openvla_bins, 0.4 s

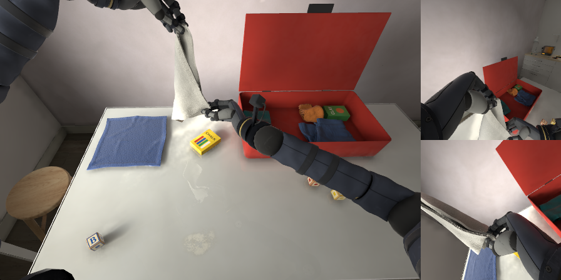R -15 -89 611, -94 -5 33, 28 -68 68, 2, tips 16 42 122, 21 58 124, 4 60 124, -13 59 122, -27 60 109. L -65 -264 458, 69 52 50, -37 85 -37, 0, tips 13 -37 125, 17 -50 125, 4 -49 127, -13 -47 122, -28 -49 110. Base. Head 8 50. Camera 671, 0 -64 -77

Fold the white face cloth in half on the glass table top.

128 128 128 128 128 128 0 128 128 128 128 127 128 128 127 128 128 127 128 128 127 128 128 128 128 128 128 128 0 128 128 128 128 128 128 128 128 128 128 128 128 128 128 128 128 128 128 128 128
